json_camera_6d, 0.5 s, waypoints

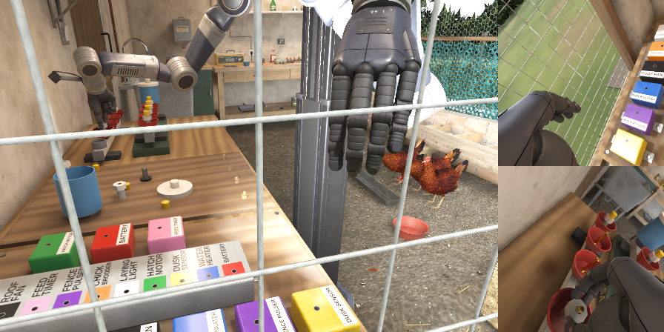R -502 -145 1105, 3 92 38, -26 -36 90, 25, tips 15 26 125, 24 66 126, 6 66 125, -10 43 56, -22 42 51. L 111 -27 357, 3 93 38, 37 -36 86, 96, tips 15 12 123, 21 -106 124, 4 -106 125, -13 -107 122, -28 -104 102. Base. Camera 1221, -2 -93 -38
{"right": {"position": [-0.502, -0.145, 1.105], "rotation": [-0.965, 0.124, -0.231, -0.261, -0.360, 0.896], "gripper": 0.025, "thumb": [0.015, 0.026, 0.125], "index": [0.024, 0.066, 0.126], "middle": [0.006, 0.066, 0.125], "ring": [-0.010, 0.043, 0.056], "little": [-0.022, 0.042, 0.051]}, "left": {"position": [0.111, -0.027, 0.357], "rotation": [-0.927, -0.119, 0.355, 0.374, -0.359, 0.855], "gripper": 0.096, "thumb": [0.015, 0.012, 0.123], "index": [0.021, -0.106, 0.124], "middle": [0.004, -0.106, 0.125], "ring": [-0.013, -0.107, 0.122], "little": [-0.028, -0.104, 0.102]}, "base": [0.000, 0.000, 0.000]}

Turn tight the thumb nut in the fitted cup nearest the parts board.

{"right": {"position": [-0.502, -0.145, 1.105], "rotation": [-0.166, 0.376, -0.912, -0.986, -0.036, 0.165], "gripper": 0.038, "thumb": [0.015, 0.021, 0.125], "index": [0.024, 0.072, 0.126], "middle": [0.006, 0.072, 0.125], "ring": [-0.010, 0.041, 0.059], "little": [-0.021, 0.040, 0.053]}, "left": {"position": [0.111, -0.028, 0.357], "rotation": [-0.927, -0.119, 0.355, 0.374, -0.358, 0.856], "gripper": 0.096, "thumb": [0.015, 0.012, 0.123], "index": [0.021, -0.106, 0.124], "middle": [0.004, -0.106, 0.125], "ring": [-0.013, -0.107, 0.122], "little": [-0.028, -0.104, 0.102]}, "base": [0.000, 0.000, 0.000]}
